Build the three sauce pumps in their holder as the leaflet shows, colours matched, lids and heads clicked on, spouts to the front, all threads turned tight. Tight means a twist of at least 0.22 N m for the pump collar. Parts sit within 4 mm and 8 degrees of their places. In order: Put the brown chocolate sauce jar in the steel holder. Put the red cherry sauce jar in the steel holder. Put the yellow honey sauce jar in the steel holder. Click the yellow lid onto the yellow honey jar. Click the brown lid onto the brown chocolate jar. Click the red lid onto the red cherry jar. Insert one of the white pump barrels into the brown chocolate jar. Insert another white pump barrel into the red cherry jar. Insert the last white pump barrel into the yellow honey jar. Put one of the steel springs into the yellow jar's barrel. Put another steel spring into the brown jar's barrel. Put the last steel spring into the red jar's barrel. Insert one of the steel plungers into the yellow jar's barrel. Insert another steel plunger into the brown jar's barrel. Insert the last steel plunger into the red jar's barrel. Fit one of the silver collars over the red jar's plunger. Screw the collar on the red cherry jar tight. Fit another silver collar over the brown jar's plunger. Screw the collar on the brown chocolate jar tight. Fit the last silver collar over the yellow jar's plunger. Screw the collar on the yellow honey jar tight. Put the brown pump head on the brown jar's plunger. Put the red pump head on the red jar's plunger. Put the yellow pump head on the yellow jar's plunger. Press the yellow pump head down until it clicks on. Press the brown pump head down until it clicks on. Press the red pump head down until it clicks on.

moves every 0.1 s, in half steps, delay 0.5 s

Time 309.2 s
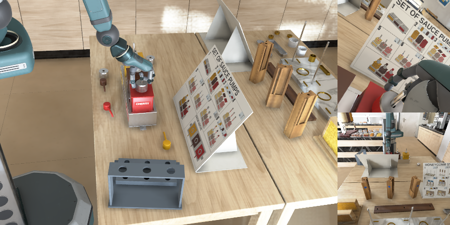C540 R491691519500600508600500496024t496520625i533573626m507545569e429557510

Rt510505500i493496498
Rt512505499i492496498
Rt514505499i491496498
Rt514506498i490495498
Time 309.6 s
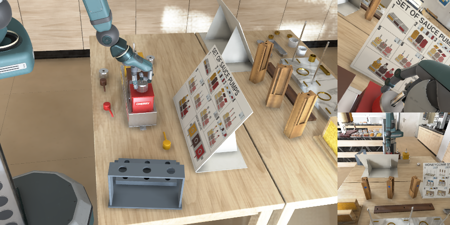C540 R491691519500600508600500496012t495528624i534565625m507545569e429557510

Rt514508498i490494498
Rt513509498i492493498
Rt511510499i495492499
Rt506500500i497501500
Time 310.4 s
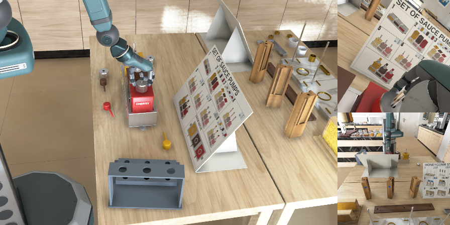C540 R491691519501600508600500496025t513519624i516573625m507545569e429557510

Rt479506500i520494500
Rt482509499i518491500
Rt491510499i508491499
Rt501511500i499490499
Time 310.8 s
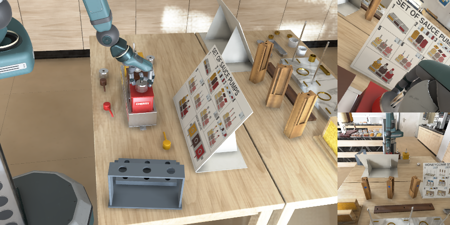C540 R491691519500600508600500496029t517517625i514577626m507545569e429557510

Rt507511500i494489498
Rt509508501
Rt509506501i495494499
Rt510505500i494496499
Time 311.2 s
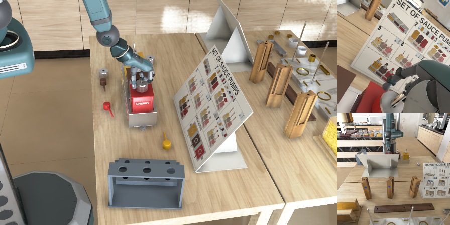C540 R491691519500600508600500496021t494522624i536571626m507545569e429557510

Rt511505500i492496499
Rt513506499i491497498
Rt514506499i491496498
Rt514508498i490495498
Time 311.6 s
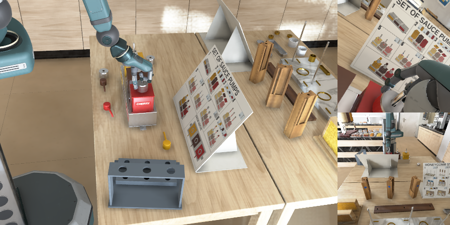C540 R491691519500600508600500496013t495527624i534565625m507545569e429557510

Rt513509498i491494499
Rt513510498i493493499
Rt510500500i495502500
Rt506498500i497504500
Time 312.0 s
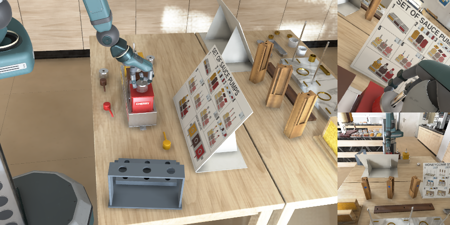C540 R491691519500600508600500496020t502522625i526570625m507545569e429557510

Rt502496500i498505500
Rt497497500i502504500
Rt488499500i510501500
Rt481504500i518496500
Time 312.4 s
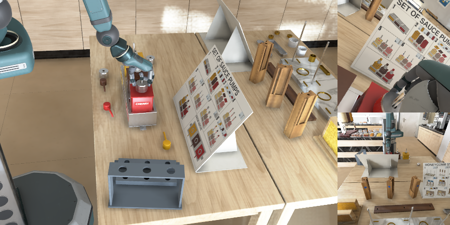C540 R491691519500600508600500497024t514520624i516573626m506545569e429557510

Rt480509500i519491500
Rt487510499i512490499
Rt498510500i503490499
Rt505511500i496490498
